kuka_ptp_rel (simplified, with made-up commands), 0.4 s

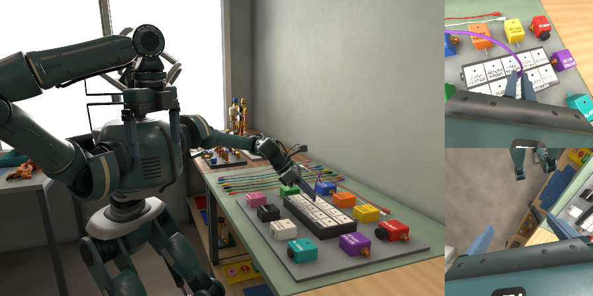R joints 157 45 -111 108 -38 104 -119, 300 -189 367, 0 0 -100, 0 100 0, 110. L joints 59 57 -58 123 36 -92 -106, 512 281 107, 66 22 -72, 33 -94 1, 10. Torso joints 299. Base. Camera 750 -601 519, -54 80 -27, 83 55 -3

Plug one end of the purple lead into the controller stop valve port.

L: PTP_REL {A1 -1.92, A2 -0.57, A3 -1.90, A4 0.48, A5 -3.80, A6 0.64, A7 1.55}
L: GRIP(0.0)
